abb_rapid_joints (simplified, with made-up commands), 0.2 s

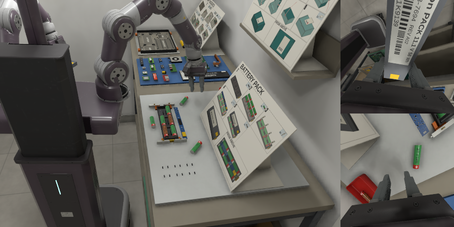R joints 58 16 35 93 -19 32 -23, 239 -545 82, -10 -17 -98, 32 93 -19, 36. L joints 2 31 25 80 22 55 -132, 472 132 87, -15 -31 -94, 90 -43 0, 59. Torso joints 692. Base. Camera -861 -362 781, 79 -4 -61, -3 -100 4
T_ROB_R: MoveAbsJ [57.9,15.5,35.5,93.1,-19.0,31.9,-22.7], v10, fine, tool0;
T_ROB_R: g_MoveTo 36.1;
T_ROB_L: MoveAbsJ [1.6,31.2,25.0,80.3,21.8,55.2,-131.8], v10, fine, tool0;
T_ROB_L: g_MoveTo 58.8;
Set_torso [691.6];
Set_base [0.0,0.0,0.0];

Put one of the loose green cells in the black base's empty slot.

T_ROB_R: MoveAbsJ [58.9,12.4,37.0,99.3,-8.0,29.7,-27.1], v300, fine, tool0;
T_ROB_L: MoveAbsJ [1.6,31.2,25.0,80.3,21.8,55.1,-131.7], v10, fine, tool0;
T_ROB_L: g_MoveTo 48.8;
